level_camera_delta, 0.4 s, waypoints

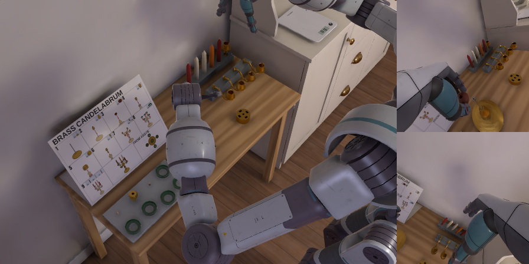R 126 1016 1264, 0 100 0, -75 0 67, 119, tips 21 -14 152, 30 130 154, 6 130 155. L -36 1253 1053, 11 99 4, 32 0 -95, 31, tips 21 -33 153, 30 -84 154, 6 -84 154. Base. Camera 1485, 0 79 61, 100 1 0

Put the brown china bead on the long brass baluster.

R500500500 L522505509501500501485t501489498i500507498m500502499 B500500500
